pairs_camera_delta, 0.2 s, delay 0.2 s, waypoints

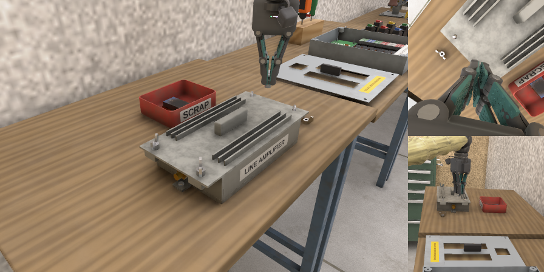R 136 -131 659, 2 85 52, -98 -9 17, 3. Camera 352, -1 -85 -52

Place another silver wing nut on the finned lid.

position x=-13 y=+5 z=-9 rotation rx=-0.5 ry=-32.5 rz=-20.0 grip=-3
